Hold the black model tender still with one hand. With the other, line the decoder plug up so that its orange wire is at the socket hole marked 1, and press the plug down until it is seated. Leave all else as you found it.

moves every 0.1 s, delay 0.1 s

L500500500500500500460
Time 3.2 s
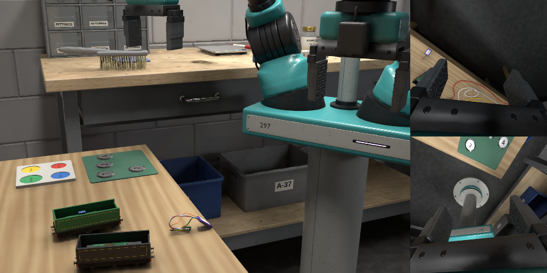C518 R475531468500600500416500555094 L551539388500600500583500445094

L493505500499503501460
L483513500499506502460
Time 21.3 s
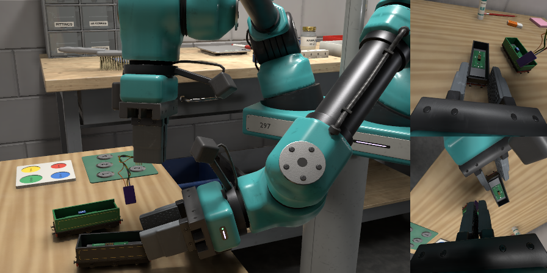C518 R484560385497599484487484402005 L482579371405526485484500599034

R497512500505491500500 L506498509
R496514500506490500500 L508499512
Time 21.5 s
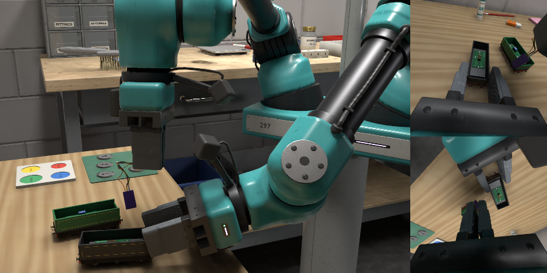C518 R483563385498599487493487401005 L483579373405526485484500599034

R496514500506490500500 L509499513
R497515500506490500500 L509500513
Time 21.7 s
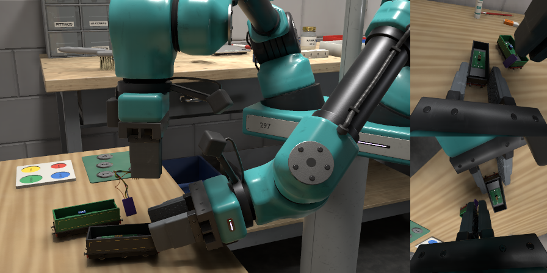C518 R482566385499600492501492400005 L485579376405526485484501599034

R497514500506490500500 L508501511
R497511500504492500500 L504502507
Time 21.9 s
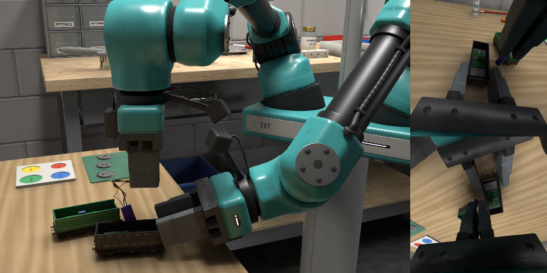C518 R482568385499600495506495400005 L486579378405526485484500599034

R498508499503495500500 L502502503
hold
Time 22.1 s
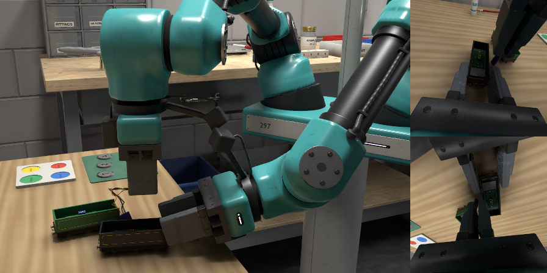C518 R481571385500600499514499401005 L487579380405526485484501599034

R500501500501499500500
hold
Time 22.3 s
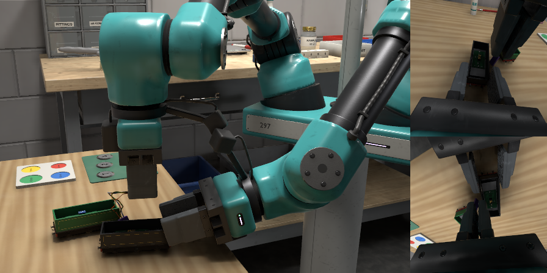C518 R481571385500600500515500401005 L487579380405526485484500599034

hold
hold
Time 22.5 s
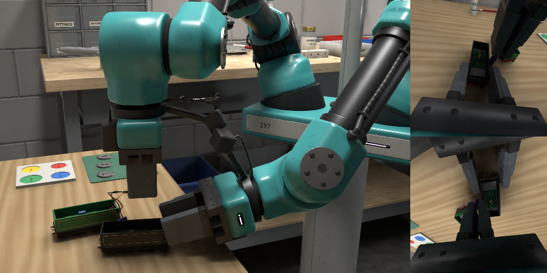C518 R481571385500600501515501401005 L487579380405526485484500599034

hold
hold
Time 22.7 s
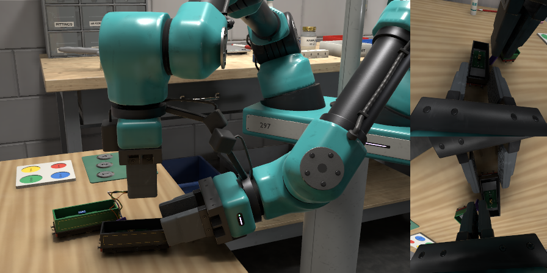C518 R481571385500600501515501401005 L487579380405526485484500599034

hold
R500503498
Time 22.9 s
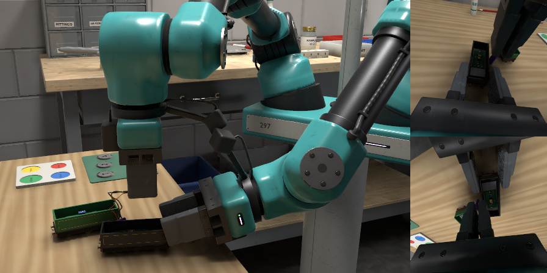C518 R481571385500600501515501401005 L487579380405526485484500599034

R500506496
R500509494
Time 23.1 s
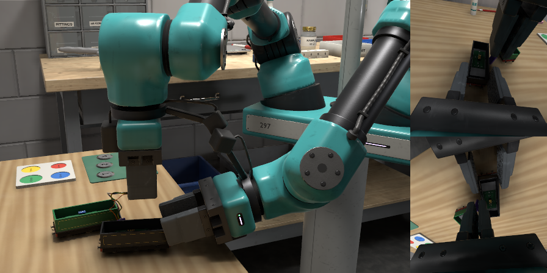C518 R481572384500600500515501401005 L487579380405526485484500599034

R499510492499501500500
R500512491
